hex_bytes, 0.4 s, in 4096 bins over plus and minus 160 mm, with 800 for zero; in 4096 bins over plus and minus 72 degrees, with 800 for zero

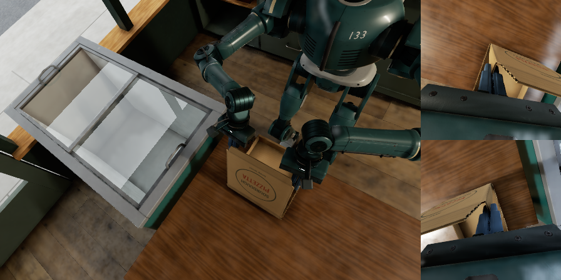R -80 747 322, -21 94 -27, -73 3 68, 2. L 96 748 195, -18 94 -28, -89 -3 46, 2. Base. Camera 1800, -18 88 43, 98 20 0

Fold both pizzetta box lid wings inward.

8117828057C3801A1AFFF81387C8058338005E3FFF800800800
